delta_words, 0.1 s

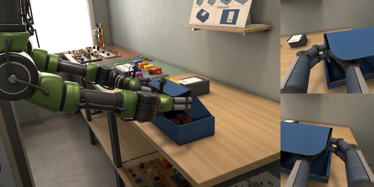R 131 346 863, 83 25 51, 55 -15 -82, 0, tips 0 -6 143, 12 13 147, -12 8 144. L 46 346 1058, 94 25 24, 20 15 -97, 0, tips 0 9 143, 12 -9 145, -12 -4 142. Base. Camera 1301, -3 33 94, 100 9 0

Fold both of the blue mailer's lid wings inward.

R left 3 down 9 near 5 ccw 2 tipright 5t500509495i500466481m500499500 L left 6 down 10 away 1 tipaway 3 cw 2 tipright 3t500490495i500529484m500502499 B500500500
